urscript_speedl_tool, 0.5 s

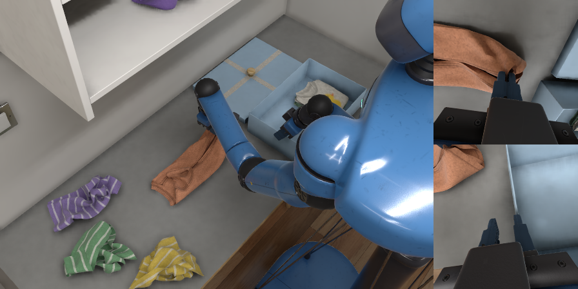R 233 1197 981, -35 89 30, 64 0 76, 28. L 11 1243 1030, 12 99 13, 64 -17 75, 4. Base. Camera 1333, 1 79 61, 100 -1 0

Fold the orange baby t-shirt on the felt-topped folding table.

speedl(in_tool([0.000, 0.000, 0.000, 0.00, 0.00, 0.00]), a=5) # right
rq_move(180) # right
speedl(in_tool([0.002, 0.017, 0.029, 0.09, 0.00, 0.00]), a=5) # left
rq_move(239) # left
set_base([0.000, 0.000, 0.000])
